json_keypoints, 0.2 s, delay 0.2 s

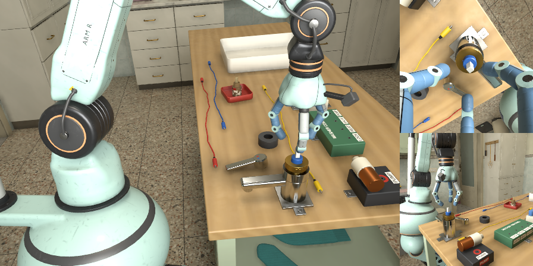R 3 -458 163, 0 0 -100, -46 89 0, 51, tips 0 -33 146, 30 15 146, -28 18 147. Base. Camera -596 -329 562, 84 11 -54, 9 -99 -7
{"arm": {"points": [3.0, -458.2, 282.8, 19.3, -489.3, 162.7, -13.5, -426.1, 163.0], "thumb": [0.0, -33.5, 146.1], "index": [30.1, 14.8, 146.1], "middle": [-28.3, 18.3, 146.7]}, "base": [0.0, 0.0, 0.000]}

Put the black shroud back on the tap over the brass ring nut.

{"arm": {"points": [57.8, -448.6, 291.3, 95.7, -473.6, 171.3, 20.6, -422.5, 171.3], "thumb": [0.0, -43.4, 147.0], "index": [37.3, 22.0, 147.0], "middle": [-37.7, 21.8, 146.4]}, "base": [-0.2, -0.1, 0.000]}
